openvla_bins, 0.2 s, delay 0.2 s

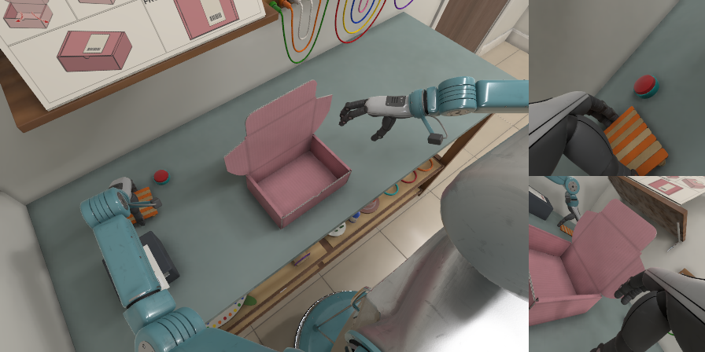R 246 -122 795, -31 40 87, -89 -44 -12, 80, tips 15 0 124, 21 94 126, 4 94 125. L -340 76 818, 1 50 86, 45 77 -45, 86, tips 15 6 124, 22 -95 126, 4 -96 125. Base. Camera 1547, -2 -52 -86

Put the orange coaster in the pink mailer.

128 128 128 128 128 128 211 128 128 128 128 128 128 128 128 128 128 115 107 128 128 128 189 128 128 128 128 128 128 128 128 128 128 128 128
